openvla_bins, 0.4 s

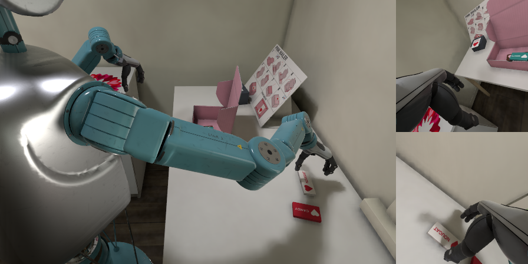R 402 130 858, -1 79 61, 99 8 -9, 81, tips 15 -1 124, 21 95 125, 4 95 125. L -260 -193 980, -2 79 62, -48 53 -70, 71, tips 15 -4 124, 21 -90 125, 4 -90 125. Base. Camera 1446, 2 -79 -61

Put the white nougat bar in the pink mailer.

126 155 148 128 128 128 163 128 137 128 128 118 128 128 119 128 128 128 128 128 128 128 190 128 128 128 128 128 128 128 128 128 128 128 128
